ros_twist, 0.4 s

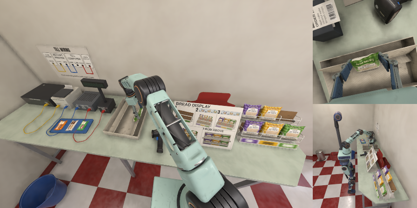R 540 342 90, -2 -23 -97, -100 7 0, 90. Base. Camera 1 144 726, 71 8 -70, 12 -99 0

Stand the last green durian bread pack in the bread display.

twist: {linear: {x: -0.002, y: -0.019, z: 0.107}, angular: {x: 0.00, y: 0.00, z: 0.00}}
gripper: {position: 0.089}
cmd_vel: {linear: {x: 0.000, y: 0.000}, angular: {z: 0.000}}
